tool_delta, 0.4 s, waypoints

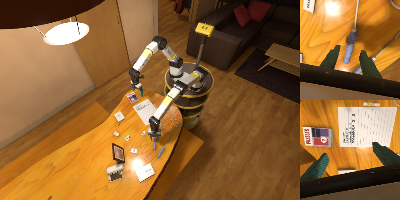R -184 1084 928, 0 100 0, 71 0 -70, 110. L -26 1277 511, -2 98 -17, 99 0 -13, 50. Camera 2104, -4 79 61, 100 6 0

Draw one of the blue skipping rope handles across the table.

R500500500500500500500 L510502561500500501500
